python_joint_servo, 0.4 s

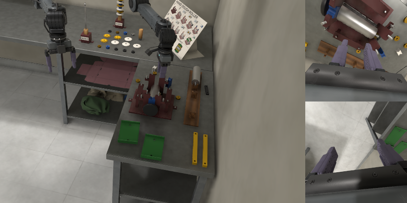R joints -29 -4 9 132 19 -93 -17, 283 -321 312, 17 -3 -98, 21 98 0, 94. L joints 2 -1 -10 89 -17 -91 90, 433 145 213, 0 -1 -100, -90 45 0, 39. Torso joints 719. Base. Camera 1395 -779 1084, -57 53 -62, 61 78 10
right.servo_j([-0.508, -0.063, 0.158, 2.300, 0.338, -1.617, -0.293])
right.gripper.move(0.094)
left.servo_j([0.041, -0.025, -0.175, 1.548, -0.294, -1.595, 1.579])
left.gripper.move(0.039)
torso.move(0.719)
base.move(0.000, 0.000, 0.000)

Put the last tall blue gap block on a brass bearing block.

right.servo_j([-0.509, -0.062, 0.157, 2.300, 0.338, -1.616, -0.292])
left.servo_j([-0.107, 0.001, -0.042, 1.665, -0.200, -1.562, 1.641])
